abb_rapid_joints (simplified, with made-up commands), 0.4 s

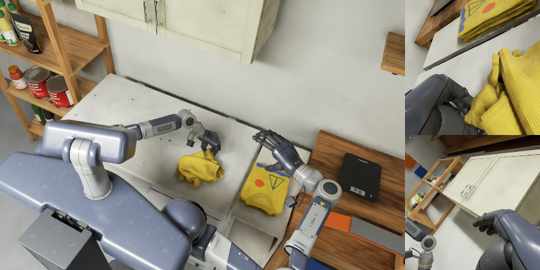R joints 93 98 -87 83 4 75 94, 429 -321 382, 33 69 -64, 27 58 77, 96, tips 15 -12 123, 21 106 124, 4 107 125, -13 107 122, -28 104 102. L joints 1 63 -64 44 75 -56 -37, 600 -79 15, 0 0 -100, -37 93 0, 13, tips 15 -32 125, 21 -60 126, 4 -60 126, -12 -56 122, -27 -54 109. Torso joints 599. Base. Camera -224 -374 1211, 59 24 -77, 44 -90 5
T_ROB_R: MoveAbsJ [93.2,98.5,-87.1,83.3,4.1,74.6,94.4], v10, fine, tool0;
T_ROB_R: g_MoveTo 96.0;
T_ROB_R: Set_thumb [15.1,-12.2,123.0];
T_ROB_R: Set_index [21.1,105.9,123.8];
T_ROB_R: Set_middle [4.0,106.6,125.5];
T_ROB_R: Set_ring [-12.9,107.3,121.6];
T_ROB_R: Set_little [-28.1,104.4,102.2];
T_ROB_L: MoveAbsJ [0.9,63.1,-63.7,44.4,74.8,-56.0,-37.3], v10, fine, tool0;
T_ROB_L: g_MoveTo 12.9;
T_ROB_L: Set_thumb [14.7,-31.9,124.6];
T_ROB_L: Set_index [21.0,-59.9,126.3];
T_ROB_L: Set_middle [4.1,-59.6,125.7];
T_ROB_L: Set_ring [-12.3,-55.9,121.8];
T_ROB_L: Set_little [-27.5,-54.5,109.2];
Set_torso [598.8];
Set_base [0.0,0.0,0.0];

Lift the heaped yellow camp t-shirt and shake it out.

T_ROB_R: MoveAbsJ [93.2,98.5,-87.2,83.2,4.0,74.6,94.4], v10, fine, tool0;
T_ROB_R: Set_thumb [14.9,-12.0,123.1];
T_ROB_R: Set_middle [4.0,106.8,125.3];
T_ROB_R: Set_ring [-12.4,107.5,121.1];
T_ROB_L: MoveAbsJ [0.9,63.0,-63.9,44.4,74.6,-56.1,-37.3], v10, fine, tool0;
T_ROB_L: g_MoveTo 0.0;
T_ROB_L: Set_thumb [14.7,-41.3,123.8];
T_ROB_L: Set_index [21.1,-48.4,125.0];
T_ROB_L: Set_middle [4.0,-50.4,124.8];
T_ROB_L: Set_ring [-12.3,-47.9,121.8];
T_ROB_L: Set_little [-27.5,-49.5,109.2];
Set_base [-0.1,0.0,0.0];
